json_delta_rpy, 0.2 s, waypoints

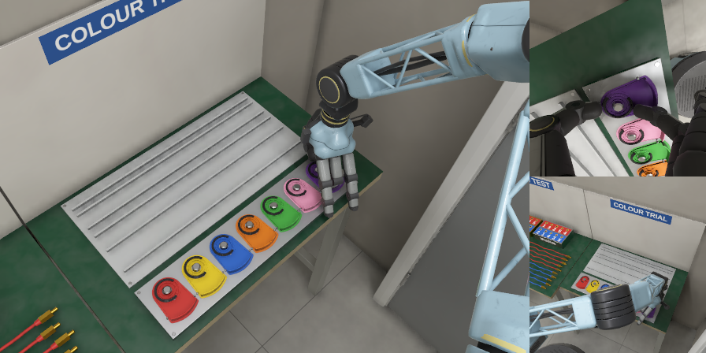R 645 -382 10, 0 4 -100, -96 28 1, 47, tips 0 -36 158, 30 122 159, 0 34 160, -30 122 159. Camera 186 172 951, 44 -38 -81, -58 -81 6

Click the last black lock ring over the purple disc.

{"arm": {"position": {"x": -0.8, "y": 0.4, "z": 4.8}, "grip": 0.37, "thumb": {"thumb_x": 0.0, "thumb_y": -6.0, "thumb_z": 8.0}, "index": {"index_x": 0.0, "index_y": 2.0, "index_z": -2.0}, "middle": {"middle_x": 0.0, "middle_y": 5.0, "middle_z": 8.0}, "ring": {"ring_x": 0.0, "ring_y": 1.6, "ring_z": -1.4}}}
